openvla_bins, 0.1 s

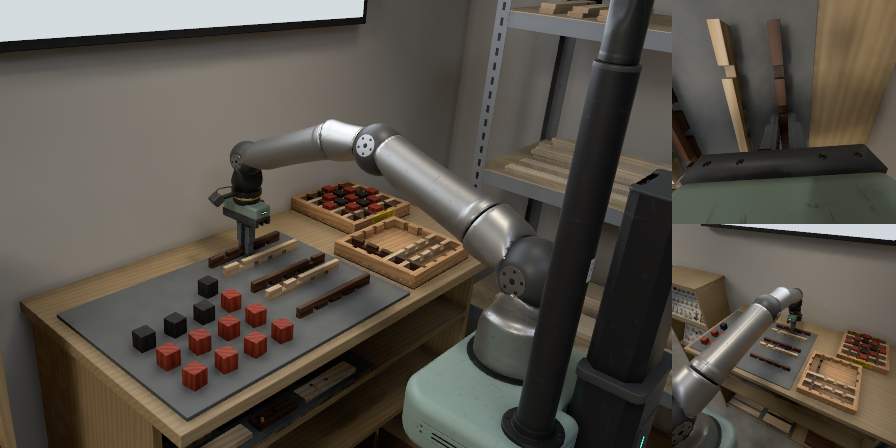R -215 55 1588, -7 91 40, -78 -30 55, 11. Camera 1530, 6 -91 -40

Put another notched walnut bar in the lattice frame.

128 125 127 128 128 128 0
